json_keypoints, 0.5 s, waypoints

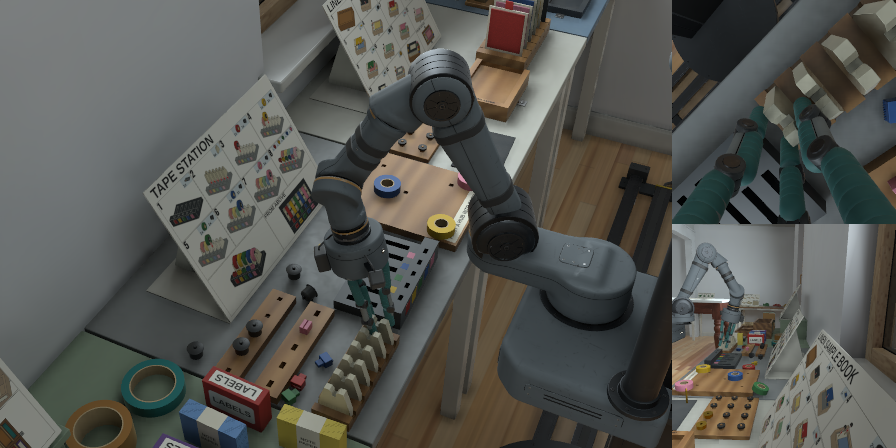R 386 119 59, -26 1 -97, 1 100 0, 28. Base. Camera -16 1084 1232, 33 -67 -67, -90 -44 -1
{"arm": {"points": [416.5, 118.2, 175.4, 385.3, 95.0, 59.4, 385.8, 142.6, 59.5]}, "base": [0.0, 0.0, 0.000]}

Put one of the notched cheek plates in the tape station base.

{"arm": {"points": [415.7, 119.2, 175.9, 385.4, 97.6, 60.0, 385.5, 139.2, 59.7]}, "base": [0.0, -0.8, 0.000]}
